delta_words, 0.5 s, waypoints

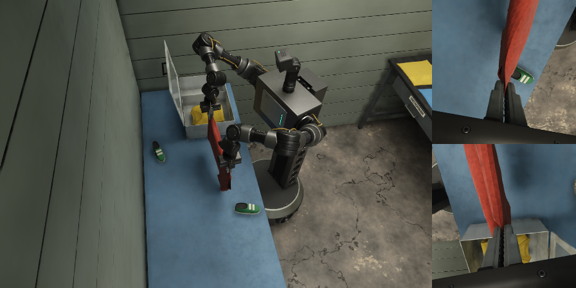R -28 1427 1274, -1 100 0, -96 -1 -27, 3. L 70 1425 910, 0 100 0, 96 -1 26, 4. Base. Camera 1772, 0 80 60, 100 0 0

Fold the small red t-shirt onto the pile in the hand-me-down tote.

R right 58 cw 12 open 1 L left 23 near 12 cw 12 close 1 B500500500
